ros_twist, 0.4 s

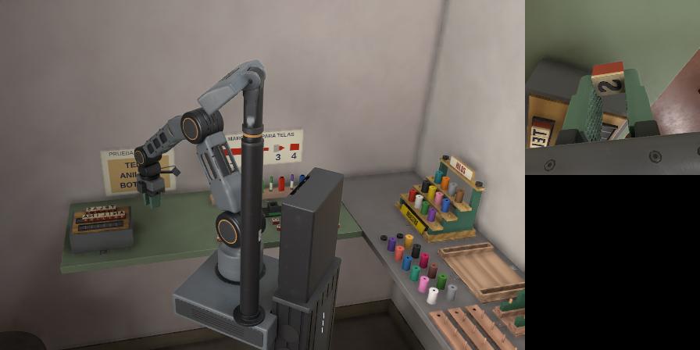R 482 -114 134, -1 1 -100, -96 29 1, 23. Base. Camera -564 1139 1095, 39 -79 -47, -89 -45 3

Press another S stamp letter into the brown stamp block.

twist: {linear: {x: 0.204, y: 0.163, z: 0.000}, angular: {x: -0.02, y: 0.01, z: -0.54}}
gripper: {position: 0.000}
cmd_vel: {linear: {x: 0.000, y: 0.000}, angular: {z: 0.000}}
